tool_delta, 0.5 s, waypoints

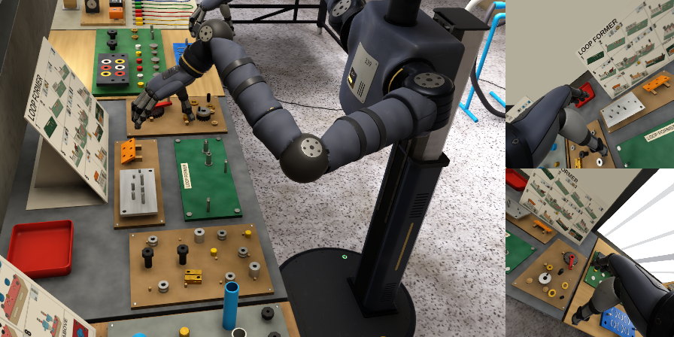R -69 648 1520, 0 100 -4, -98 0 -20, 96, tips 15 -12 123, 21 106 124, 4 106 125, -13 107 122, -28 104 102. L -147 637 1011, 0 100 0, 98 0 21, 96, tips 15 12 123, 21 -106 124, 4 -106 125, -13 -107 122, -28 -104 102. Base. Camera 890, 5 60 80, 100 -8 0

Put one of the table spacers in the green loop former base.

R543529530501503490500 L500500500 B500500500
